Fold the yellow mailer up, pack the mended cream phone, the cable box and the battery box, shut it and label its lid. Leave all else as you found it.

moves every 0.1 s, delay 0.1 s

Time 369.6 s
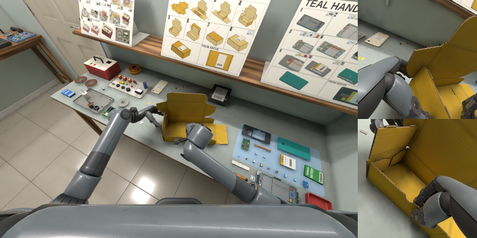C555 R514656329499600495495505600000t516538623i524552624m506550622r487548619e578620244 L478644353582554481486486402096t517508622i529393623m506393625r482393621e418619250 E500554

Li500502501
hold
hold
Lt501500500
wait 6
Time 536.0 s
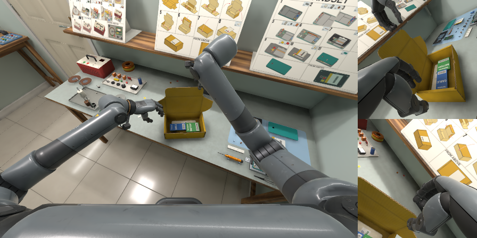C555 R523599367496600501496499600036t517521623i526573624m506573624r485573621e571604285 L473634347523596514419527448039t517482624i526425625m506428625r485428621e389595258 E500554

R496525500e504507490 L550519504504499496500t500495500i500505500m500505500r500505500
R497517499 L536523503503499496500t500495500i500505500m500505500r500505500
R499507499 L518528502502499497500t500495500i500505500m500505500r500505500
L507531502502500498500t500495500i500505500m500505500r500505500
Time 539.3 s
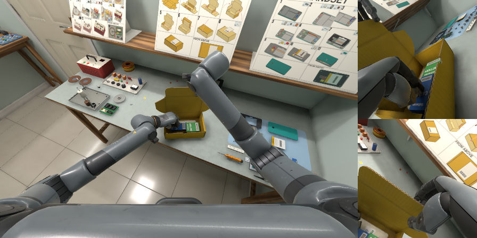C555 R521609367495600501497499600029t517525623i526570624m506570624r485569621e572607281 L495658351531592522423538449000t515453620i524449624m506450623r487448621e407610261 E500554

Rt500504500i500496500m500496500r500495500 L500508500
Ri500496500m500496500r500495500 Lt507470483i498523488
Rt500503500i500496500m500496500r500494500
Rt500504500i500496500m500496500r500495500
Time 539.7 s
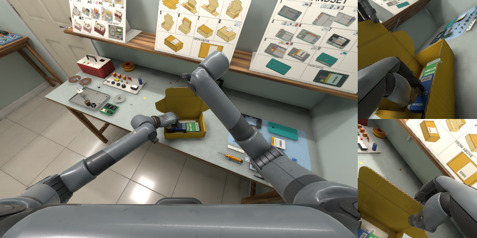C555 R521609367495600501497499600020t517529623i525565624m506565624r486563621e572607281 L495658351531592522423538449000t515452620i524449625m506449623r487448621e407610261 E500554

Rt500504500i500496500m500496500r501494500
Rt500504500i500496500m500495500r501494500 L500508500
Rt500504500i500496500m500495500r501494500
Rt500504500i500496500m500495500r501494499
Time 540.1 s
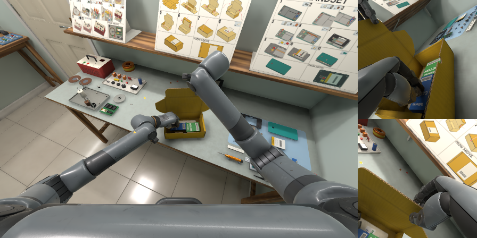C555 R521609367495600501497499600011t517533624i525561625m506560624r487557622e572607281 L495658351531592522423538449000t515452620i524449625m506449624r487448621e407610261 E500554

Rt500504500i500495500m500495500
Rt500504500i500495500m500495500
Ri500495500m500495500r500499500
Rt500501500m500499500
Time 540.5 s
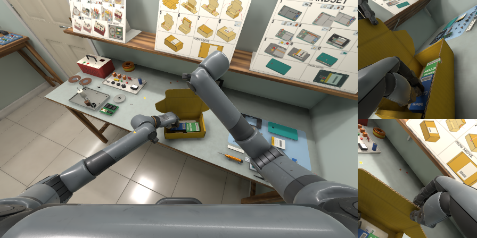C555 R521609367495600501497499600002t517536624i524555625m506554625r487553621e572607281 L495658351531592522423538449000t515452620i524449625m506449624r487448621e407610261 E500554

Rt501513495i500494497m500497498r500498499
Rt503527488i499487494m500493496r500495498
Rt506539478i498481489m500489493r501493497
Rt506536480
Rt506536480i498480490m500488494
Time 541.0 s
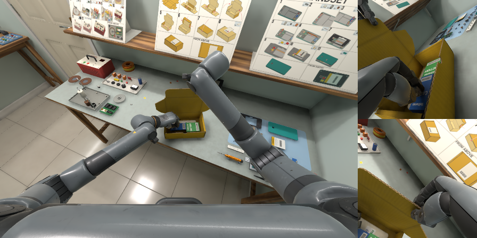C555 R521609367495600501497499600000t516540623i524553624m506553624r487553621e572607281 L495658351532592522423538449000t515452620i524449625m506449624r487448621e407610261 E500554

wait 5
R501501502
hold
hold
R501503504508501500500
R501505506515501501500
R500507505517500501500
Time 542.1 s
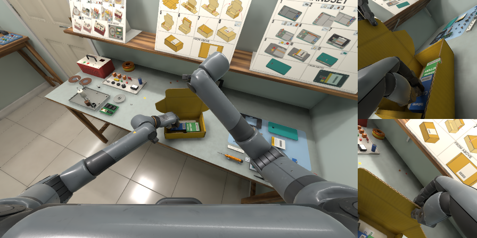C555 R521609368496600506497494600000t516540623i524552624m506553624r487553621e573608280 L495658351532592522423538449000t515452620i524449625m506449624r487448621e407610261 E500554

R500510506518500501500t507536480r501492496
R500512506518501501500
R500513506517501501500 L500509500
R500515506517500501500
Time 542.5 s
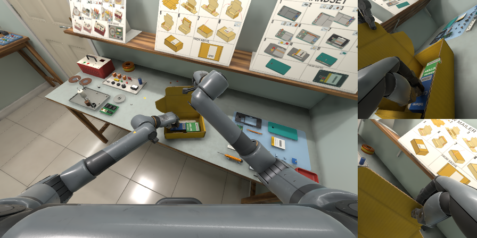C555 R521609371494594533498467594000t516541622i524553624m506553625r487554622e577612271 L495658351531592522423538449000t515452620i524449625m506449624r487448621e407610261 E500554

R500516507517500501500t507534482i498479489m500487493r501490495
R500517508517501501500t506535480m500488493r501492497
R500519509517501501500
R500521512518500501500
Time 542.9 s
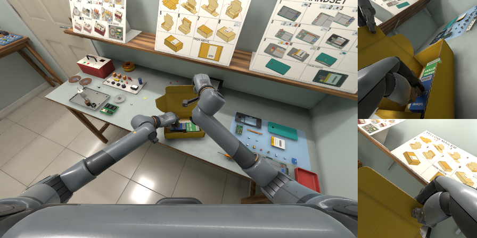C555 R521610374494582558498442582000t516542622i524555625m506554625r487555622e578616262 L495658351531592522423539449000t515452620i524448625m506449624r487448621e407610261 E500554

R500525517517500501500e486509483 L500510500
R499534524515500501500e488504497
R499543531513500501500e497497515
R500548530510500501500e504491525
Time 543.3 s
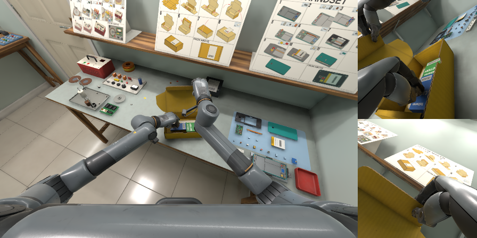C555 R521617381494563577499423563000t516543622i524555625m506555625r487556622e574619257 L495658351532592522423539449000t515452620i524448625m506449624r487448621e407610261 E500554

R500546524508499501500
R501531514
R501514506501500501500 L499509500
hold
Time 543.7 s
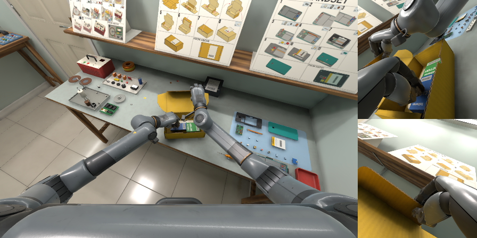C555 R520632391494553585498415553000t516542622i524555625m506555625r487555622e575615267 L495658351532592522423539449000t515452620i524448625m506449624r487448621e407610260 E500554

R501504500499500500500
hold
hold
hold
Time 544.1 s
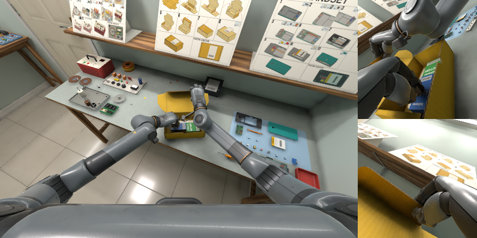C555 R520632391494553585498415553000t516542622i524555625m506555625r487555622e576615267 L495658351532592522423539449000t515452620i524448625m506449624r487448621e407610261 E500554

R501503500
R500495497493500500500
R501484494487501500500e490510482
R501477491485501500500e492508485
R501476490483501500500e495505492
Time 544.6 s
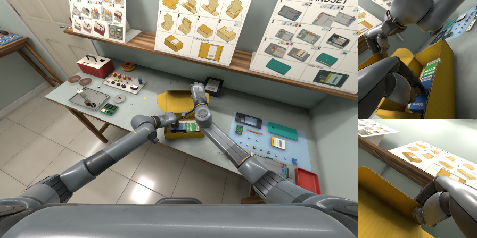C555 R520627389494562578499422562000t516542622i524555625m506555625r487555622e573617263 L495658351532592522423539449000t515452620i524448625m506449624r487448621e407610261 E500554

R501476486482500500500
R501473475482500500500
R500476471484500500500
R500488483490500500500
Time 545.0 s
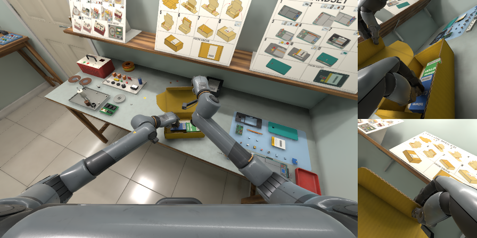C555 R521615379494580560498440580000t516542622i524554624m506555625r487555622e576617262 L495658351532592522423539449000t515452620i524448625m506449624r487448621e407610261 E500554

R499498497
hold
hold
Rt505526487i499485493m500491496r500495498
Rt501508497i500495498m500497499r500499499
